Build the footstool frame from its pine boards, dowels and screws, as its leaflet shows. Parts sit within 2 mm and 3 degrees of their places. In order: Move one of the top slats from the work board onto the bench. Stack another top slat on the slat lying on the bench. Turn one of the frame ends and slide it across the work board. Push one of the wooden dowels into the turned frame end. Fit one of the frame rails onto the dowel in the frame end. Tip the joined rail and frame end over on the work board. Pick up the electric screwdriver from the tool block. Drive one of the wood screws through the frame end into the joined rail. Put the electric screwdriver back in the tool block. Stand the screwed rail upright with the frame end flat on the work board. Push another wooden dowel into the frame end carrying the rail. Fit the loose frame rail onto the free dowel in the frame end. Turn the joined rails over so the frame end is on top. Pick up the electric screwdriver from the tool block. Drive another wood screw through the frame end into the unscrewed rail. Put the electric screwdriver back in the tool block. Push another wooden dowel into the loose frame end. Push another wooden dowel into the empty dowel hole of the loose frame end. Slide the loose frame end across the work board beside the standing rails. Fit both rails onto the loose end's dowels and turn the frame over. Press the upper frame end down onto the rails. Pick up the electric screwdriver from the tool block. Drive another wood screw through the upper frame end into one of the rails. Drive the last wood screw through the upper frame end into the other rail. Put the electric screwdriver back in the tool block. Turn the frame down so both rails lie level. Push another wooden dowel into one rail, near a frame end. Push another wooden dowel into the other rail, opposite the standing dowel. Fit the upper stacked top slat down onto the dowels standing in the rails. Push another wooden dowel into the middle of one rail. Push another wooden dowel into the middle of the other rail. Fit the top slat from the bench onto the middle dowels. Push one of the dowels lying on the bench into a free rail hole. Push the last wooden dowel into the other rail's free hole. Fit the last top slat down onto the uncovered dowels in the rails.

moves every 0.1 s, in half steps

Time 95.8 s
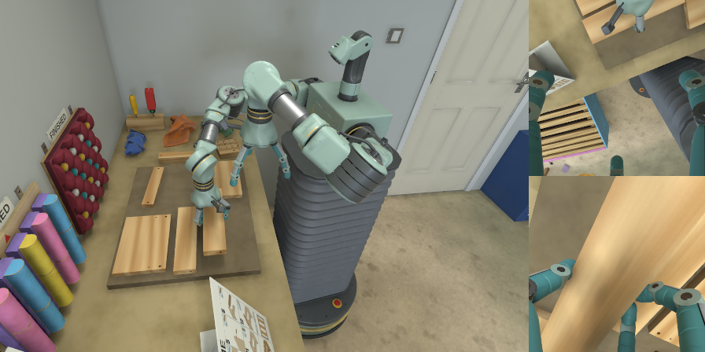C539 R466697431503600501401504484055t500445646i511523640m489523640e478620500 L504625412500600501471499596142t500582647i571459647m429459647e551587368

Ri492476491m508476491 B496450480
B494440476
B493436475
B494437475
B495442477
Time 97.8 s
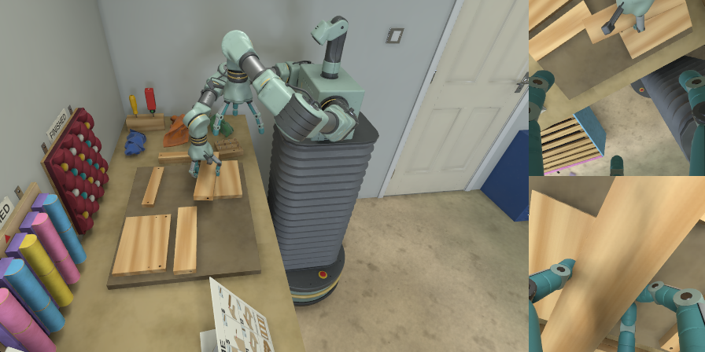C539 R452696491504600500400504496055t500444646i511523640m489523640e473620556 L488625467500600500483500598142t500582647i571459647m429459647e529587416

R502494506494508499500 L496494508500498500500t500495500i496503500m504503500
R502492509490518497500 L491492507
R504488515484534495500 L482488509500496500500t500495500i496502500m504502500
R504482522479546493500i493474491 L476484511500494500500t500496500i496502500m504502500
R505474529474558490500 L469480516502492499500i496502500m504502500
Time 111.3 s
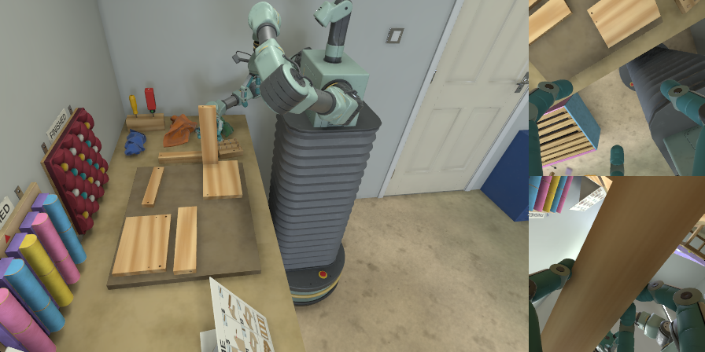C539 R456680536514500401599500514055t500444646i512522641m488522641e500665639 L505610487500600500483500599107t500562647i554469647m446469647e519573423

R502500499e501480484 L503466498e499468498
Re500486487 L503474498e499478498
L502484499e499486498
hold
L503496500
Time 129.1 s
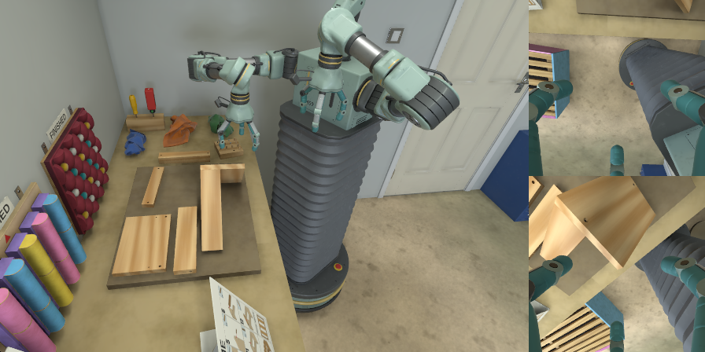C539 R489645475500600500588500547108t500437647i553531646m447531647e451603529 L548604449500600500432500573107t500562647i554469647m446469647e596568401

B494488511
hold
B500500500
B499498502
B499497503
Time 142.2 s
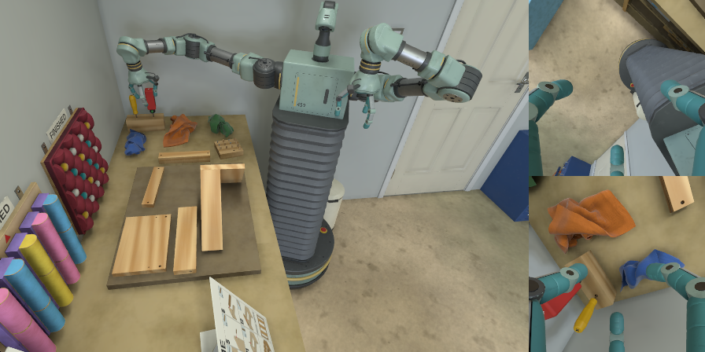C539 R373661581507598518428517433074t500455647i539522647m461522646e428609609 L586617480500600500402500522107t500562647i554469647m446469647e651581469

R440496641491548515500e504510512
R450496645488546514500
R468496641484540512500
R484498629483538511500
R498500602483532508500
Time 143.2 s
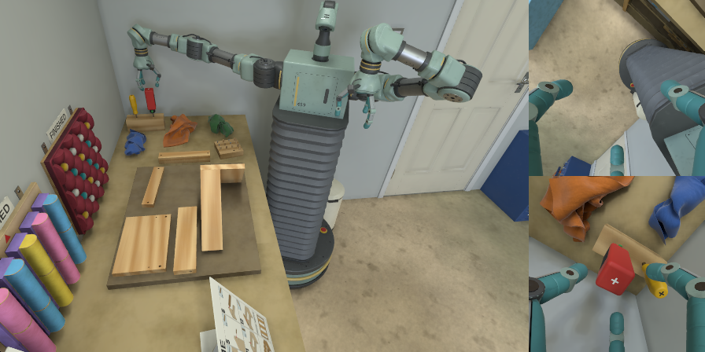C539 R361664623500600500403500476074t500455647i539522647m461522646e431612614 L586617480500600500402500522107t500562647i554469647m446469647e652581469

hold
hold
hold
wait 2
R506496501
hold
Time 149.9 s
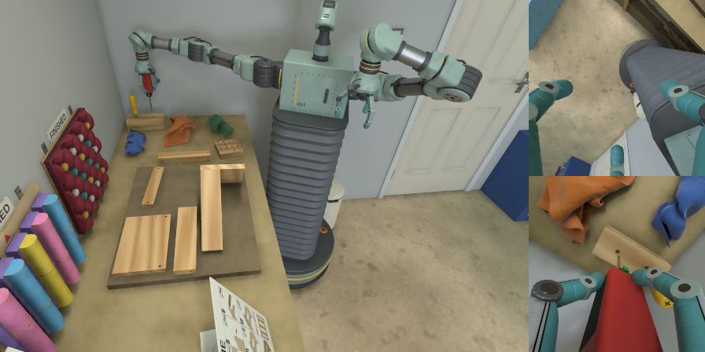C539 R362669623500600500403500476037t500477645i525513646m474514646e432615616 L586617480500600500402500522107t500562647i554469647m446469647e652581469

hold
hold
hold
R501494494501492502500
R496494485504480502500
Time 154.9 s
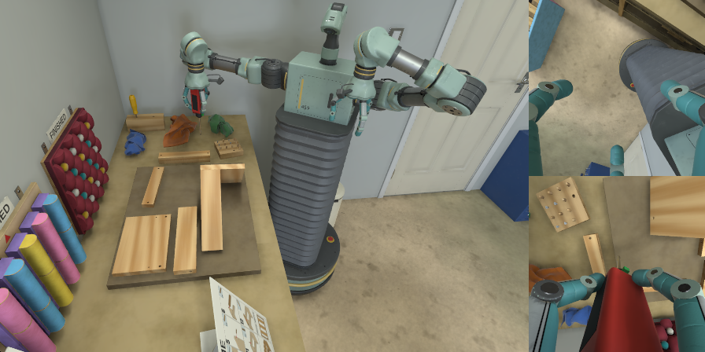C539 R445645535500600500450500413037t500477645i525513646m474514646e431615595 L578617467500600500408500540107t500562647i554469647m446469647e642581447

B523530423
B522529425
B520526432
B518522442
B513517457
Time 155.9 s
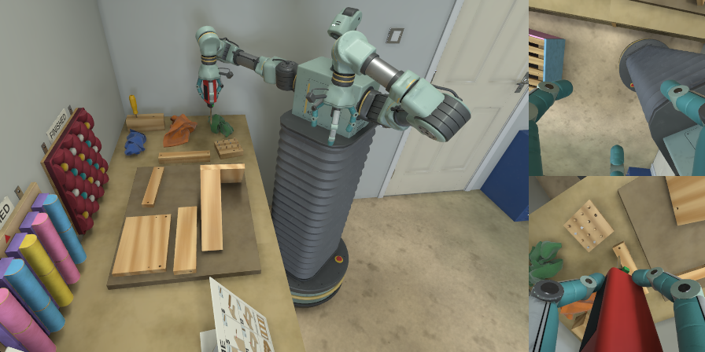C539 R453645558500600500426500433037t500477645i525513646m474514646e460615620 L559617453500600500425500566107t500562647i554469647m446469647e612581411

B506507443
B506508432
B507509426
B508510423
B508510424
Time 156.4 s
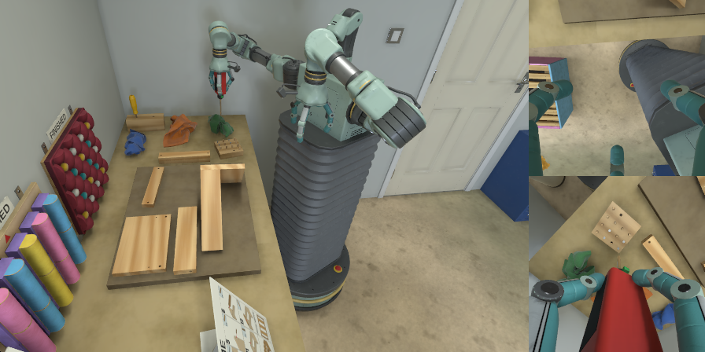C539 R462645582500600500412500453037t500477645i525513646m474514646e482615640 L539617454500600500443500582107t500562647i554469647m446469647e583581402

B507508429
B506507439
B504506452
B503504468
Rt501532480i452477458 B501501485
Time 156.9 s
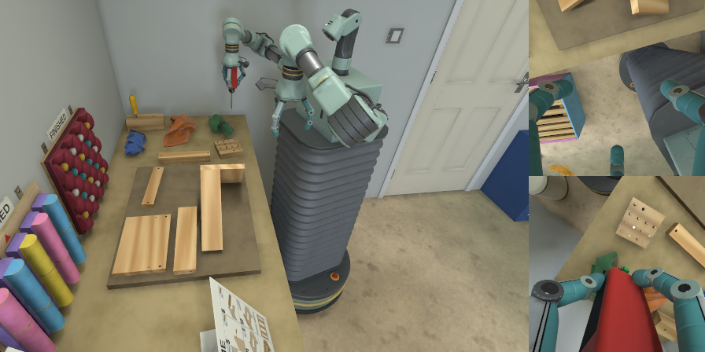C539 R472645598500600500405500468037t500477645i525513646m474514646e505615653 L527617459500600500458500591107t500562647i554469647m446469647e558581400

hold
hold
hold
hold
hold
R497502490500490500500
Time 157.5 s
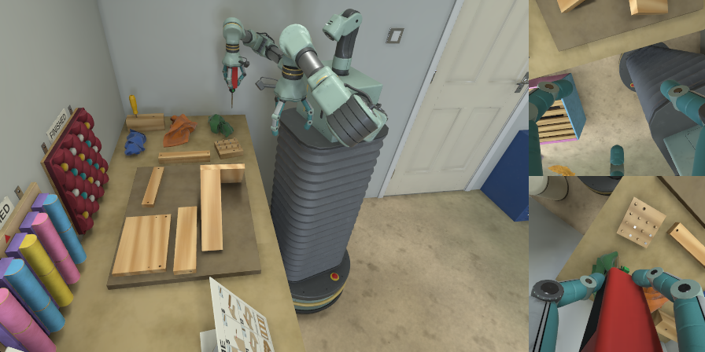C539 R472645599500600500405500469037t500477645i525513646m474514646e506615653 L526617459500600500458500591107t500562647i554469647m446469647e557581400

R490514477500478500500
R475536451501460502500
R460558429503448500500
R451580411503438500500t501532481
R448594406502436499500
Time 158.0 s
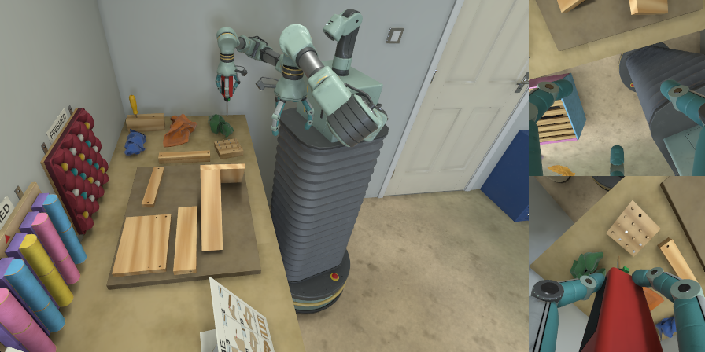C539 R465655588500600501418501442037t500477645i525513646m474514646e495619646 L526617459500600500458500591107t500562647i554469647m446469647e557581400

R453600417500442500500
R465598436501452502500
R482580463500468503500
R495560484500482503500
R502530496
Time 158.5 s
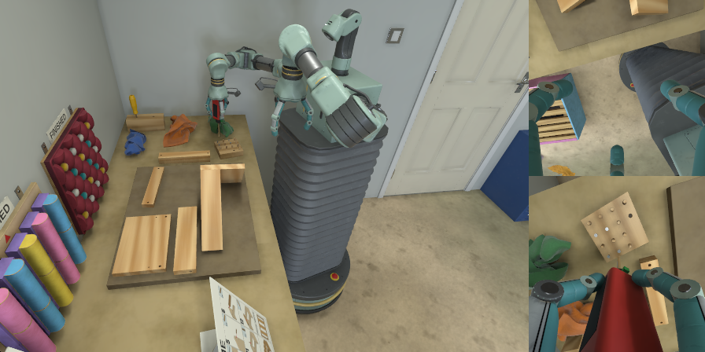C539 R458674575500600502441502419037t500477645i525513646m474514646e486628638 L526617459500600500458500591107t500562647i554469647m446469647e557581400

hold
hold
Rt501531481i451477457
hold
hold
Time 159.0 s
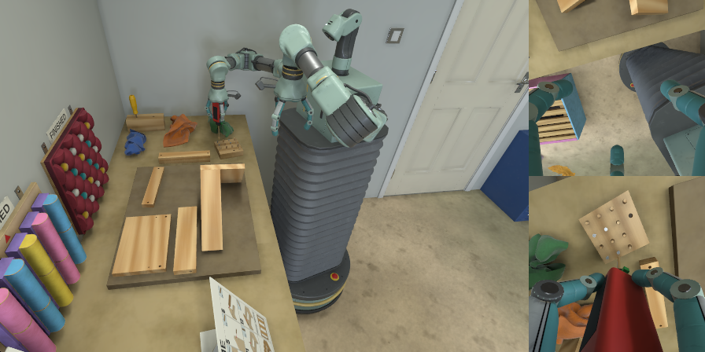C539 R458677575499600502442501418037t500477645i525513646m474514646e486629638 L526617459500600500458500591107t500562647i554469647m446469647e557581400

hold
hold
R503494500
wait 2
R503504498
R502514496503500500500
R502524496
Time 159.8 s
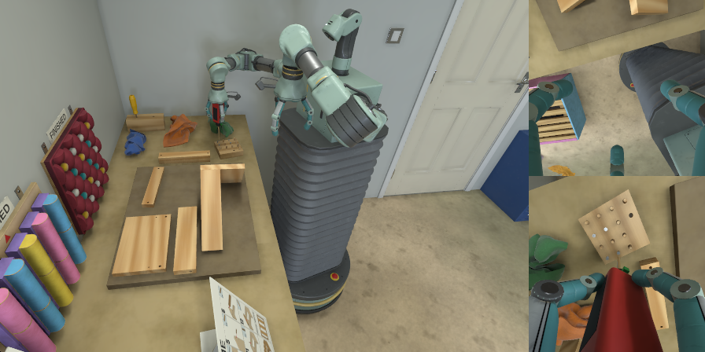C539 R458679575499600502442502418037t500477645i525513646m474514646e486630638 L526617459500600500458500591107t500562647i554469647m446469647e557581400

R502524496t501531482m547480463
R502520499
R503514500
R503510500
R503506500
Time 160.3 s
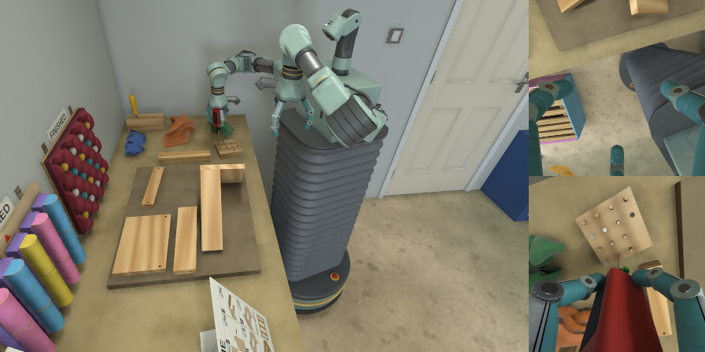C539 R457684575499600503442502418037t500477645i525513646m474514646e486632637 L526617459500600500458500591107t500562647i554469647m446469647e557581400

R504506499
R504510499
hold
hold
hold
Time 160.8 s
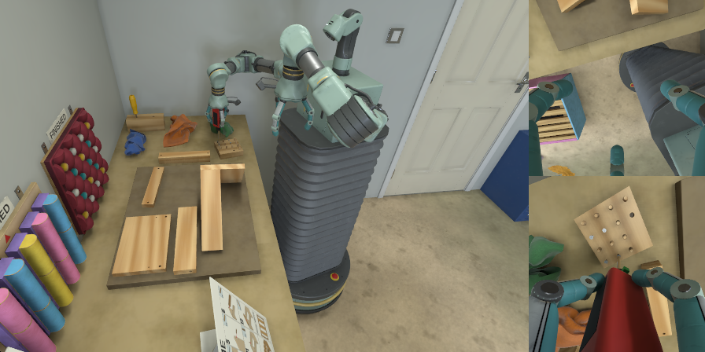C539 R458684575499600503442502419037t500477645i525513646m474514646e486632637 L527617459500600500458500591107t500562647i554469647m446469647e557581400

hold
hold
Rt501530482
R503504500
R503496500
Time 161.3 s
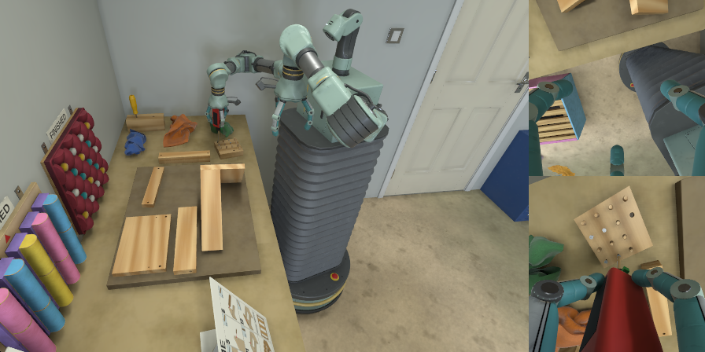C539 R457684575499600503442502419037t500477645i525513646m474514646e486632637 L527617459500600500458500591107t500562647i554469647m446469647e557581400

R503490500
R503484500t501530483i451478458
R503478500t501530482m547480462
R503472500t501530482
R504468499t501530483
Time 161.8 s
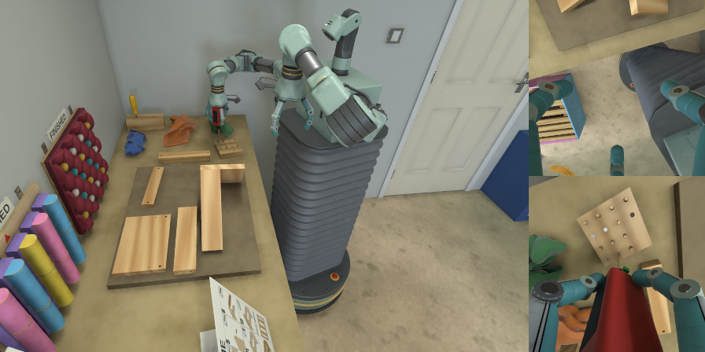C539 R457681575499600503442502418037t500477645i525513646m474514646e486631637 L526617459500600500458500591107t500562647i554469647m446469647e557581400

R503466498t501530483
R503466498
R502466499
R503468500
R503470500
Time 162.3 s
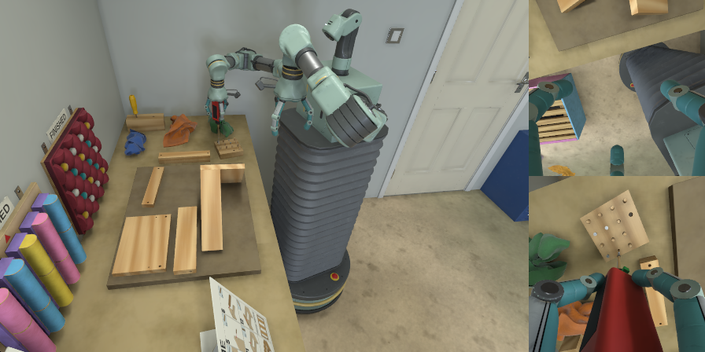C539 R457675575499600503442502418037t500477645i525513646m474514646e485629637 L526617459500600500458500591107t500562647i554469647m446469647e557581400

R504476499
Rt501530483
Rt501530483
Rt501530483
Rt501530483
Rt501530483
R503494498500498500500t501530483 L503500498501498502500
R502488493494494499500t501530483 L497506492506490501500
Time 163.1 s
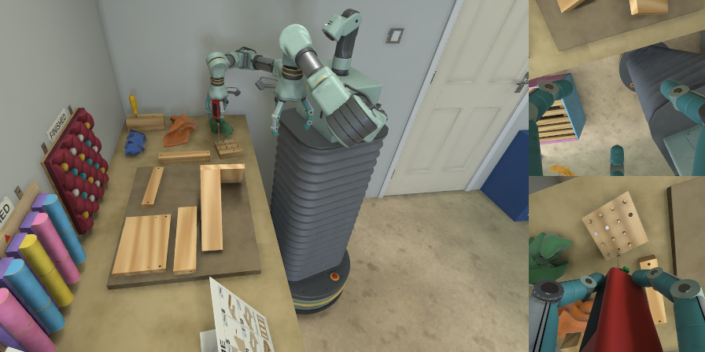C539 R457673575499600503442502418037t500477645i525513646m474514646e485628637 L526617459500600500458500591107t500562647i554469647m446469647e557581400

R503480485486488498500t501530483 L484516482511478501500
R504466466476480498500t501530483 L463538465520462500500
R507450447466472499500t501530483 L442558449526452500500
R507434424457466500500t501530483 L423578433530444497500
R507424408453464501500t501530483 L412590426532440495500
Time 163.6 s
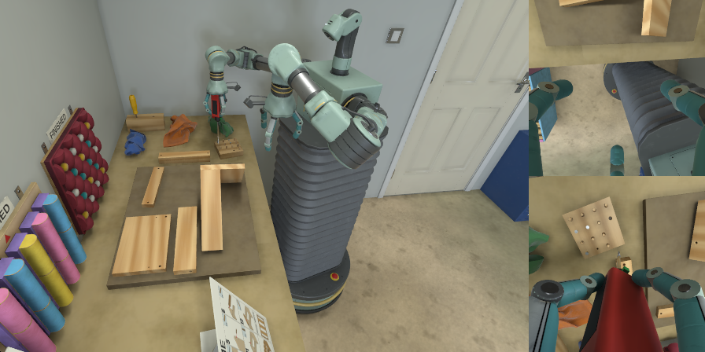C539 R458666566502599484456487411037t500477645i525513646m474514646e485628637 L517626452499599515435488575107t500562647i554469647m446469647e560594394

R508420400452462504500t501530483e476506476 L410598426532440493500
R509422397452464507500t501529483 L409600429531442491500
R510424396452464510500t501529483 L407600433530444490500
R511430393451466512500t501526485i451482459 L408602437530446487500
R511436387453468514500t502523486i451484460m548482461 L409608441531446484500
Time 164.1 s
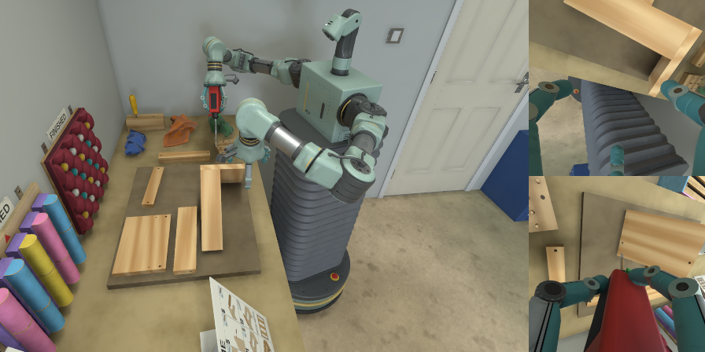C539 R459650542506587451483453414033t500481644i525509645m474513645e479630629 L496649437495593537408481536107t500562647i554469647m446469647e561614390

R512444385451470515500t502523487 L411612447531448481500
R512458382454472516500t502523487 L411616457531450478500
R513474389457476516500t502523487i451485461 L418616470531452478500
R514494401464482515500t502522487 L433610492528458481500
R513508419471488512500t502522488 L452596510522466483500
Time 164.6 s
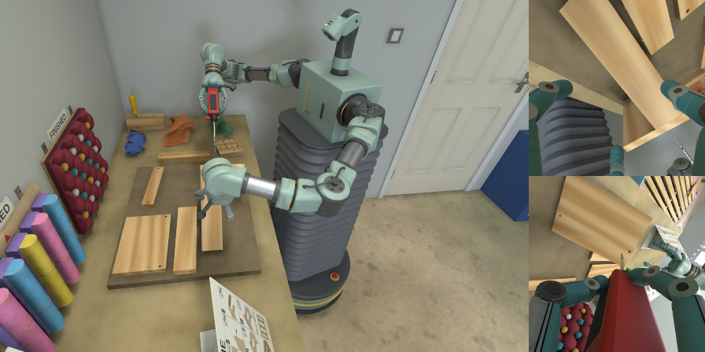C539 R461641516510567427506426433033t500481644i525509645m474513645e472641616 L477674428493583556400494496107t500562647i554469647m446469647e552632395

R513518442483492508500t502522488 L472572526513480490500
R509516463t502522488m548481460 L488546527506490495500
Rt502522488i450486460 L498522520
R504502495t502521488
R503498500t502521488i450486461 L502498503
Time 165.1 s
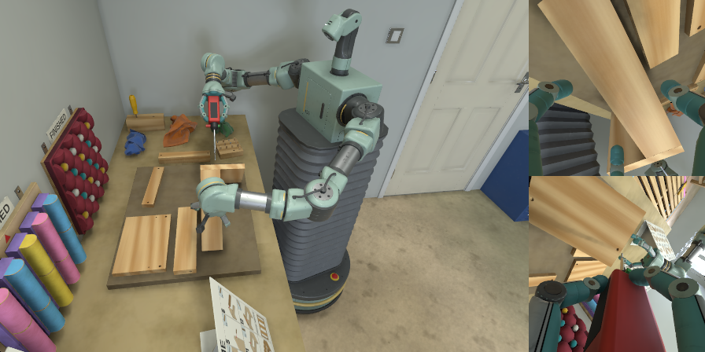C539 R463645508510562422511421439033t500481644i525510645m474512645e471646611 L473685432492579560401500486107t500562647i554469647m446469647e549639398

Rt502521488i450487461
Rt502521489
Rt502521489m549482459
Rt502520489m549482460
Rt502520489 L501496502
Rt502520489i450487462
Rt502520489
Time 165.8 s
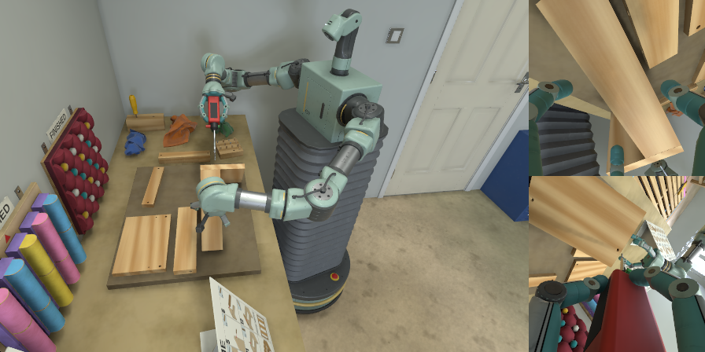C539 R463645508510562422511422439033t500481644i524510645m474512645e471646611 L472685432491579560401500486107t500562647i554469647m446469647e549639398

Rt502519489i450488461 L502496503
Rt502519490
Rt502519490
Rt502519490i450488462m548483461
Rt502519490i450489462 L502508509
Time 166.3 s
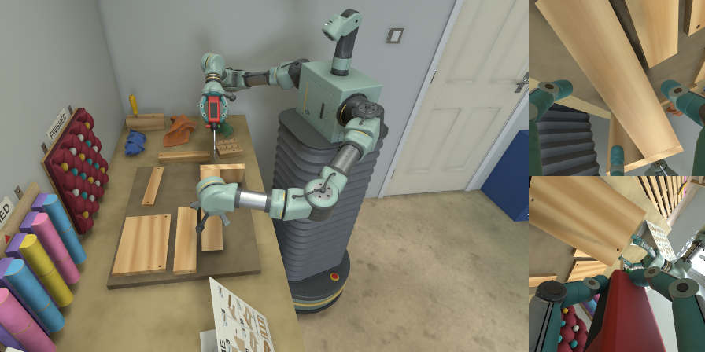C539 R463645508510562422511422439033t500481644i524510645m474512645e471646611 L472685433491579560401500486107t500562647i554469647m446469647e548639398

Rt502519490 L498522520
Rt502519490 L496538531
Rt502518490 L495542536
Rt502518490 L497538532500498500500
Rt502518490 L498530527
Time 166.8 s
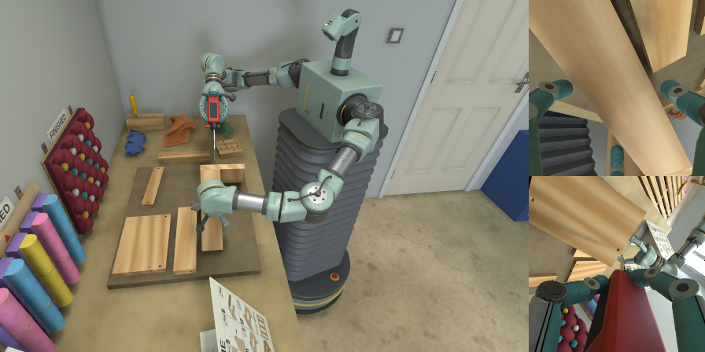C539 R462645508510562422510422439033t500481644i524511645m474512645e471646611 L471693439491579560401500486107t500562647i554469647m446469647e547644401

Rt502518490 L501518517
Rt502518490i450488462
Rt502518490
Rt502518490
Rt502518490
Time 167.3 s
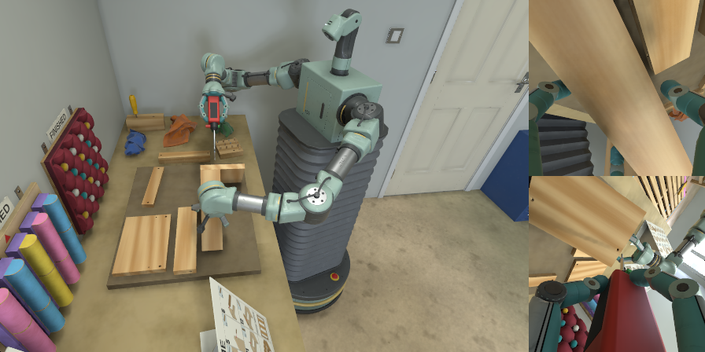C539 R463645508510562422511422439033t500481644i524511645m474512645e471646611 L471695440491579560401500485107t500562647i554469647m446469647e547646402

Rt502518490 Lt500496500i499501500m501500500
Rt502518490 Lt500492500i492505500m508504500
Rt502518490 Lt500493500
Rt502518491 Lt500497500i496502500m504502500
Rt502518491 Lt500505500i501500500m504502500
Rt502518491 Lt500494500i489507499m511507499
Rt502518490 Lt500480498i471517494m528517494
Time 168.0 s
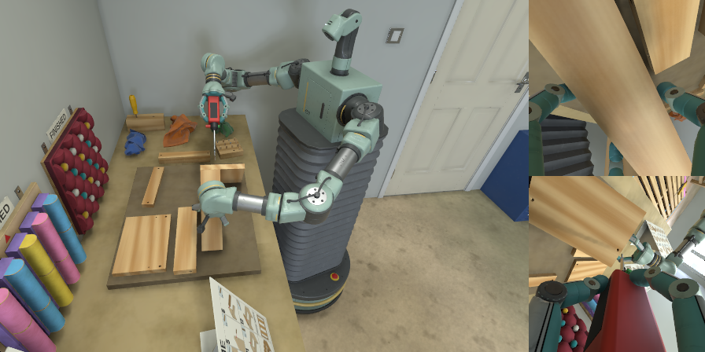C539 R463645508510562422511422439033t500481645i524511645m474512645e471646611 L471695440491579560401500486089t500556647i544474646m457474647e547646402

Rt502518490 Lt500464493i457525485m541525485
Rt502518490 Lt500467494i467522488m532523488
Rt502518490 Li487520494m514521494
Rt502518490 Lt500474497i510516502m490517502
Rt502518490 Lt500481498i517512503m483512503
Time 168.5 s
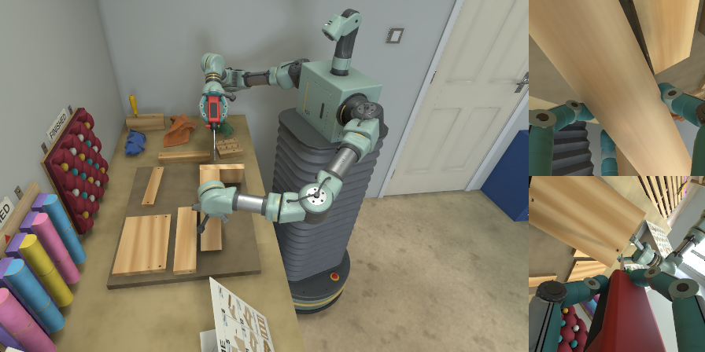C539 R463645508510562422510422439033t500481644i524511645m474512645e471646611 L471695440491579560401500486063t500556647i521477644m479476644e547646402

Rt502518490 Lt500485499i518509503m482509503
Rt502518491 Lt500487499i513507501m487507501
Rt502518491 Lt500485499i509506501m491506501
Rt502518490 Lt500476497i496515498m505516498
Rt502518490 L506498501t500464493i479524491m521525491
